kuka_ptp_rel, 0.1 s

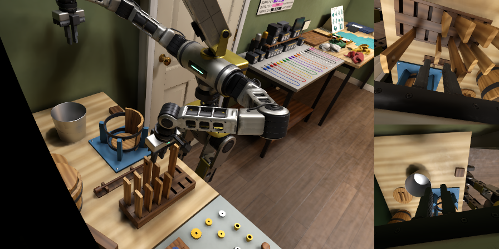R joints 128 49 -107 65 -73 111 -91, 482 -381 391, 0 0 -100, -96 -28 0, 16. L joints 117 52 -119 108 -70 71 -35, 429 205 197, 1 -17 -99, 99 11 0, 25. Torso joints 466. Base. Camera 815 708 864, -55 -56 -62, -78 61 14

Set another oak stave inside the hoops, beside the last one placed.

L: PTP_REL {A1 -1.34, A2 -0.10, A3 -0.37, A4 -0.01, A5 -1.06, A6 -1.25, A7 -0.18}
